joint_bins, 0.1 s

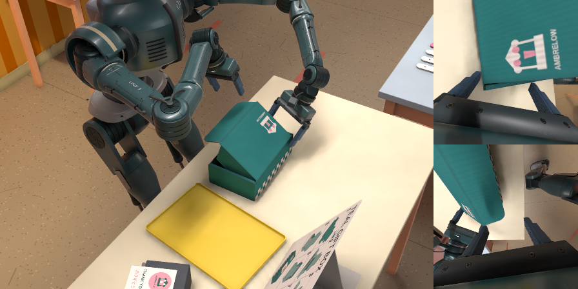R joints 85 16 -84 128 -106 82 19, 288 57 211, 15 32 -94, -99 -3 -17, 76. L joints 86 34 -111 83 122 -65 -69, 444 109 73, -31 -39 -87, -93 31 20, 104. Torso joints 382. Base. Camera 989 -1040 1179, -42 61 -68, 84 54 -3

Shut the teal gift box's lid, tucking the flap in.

127 129 127 125 124 125 123 176 128 128 128 128 128 128 129 241 128 128 128 128
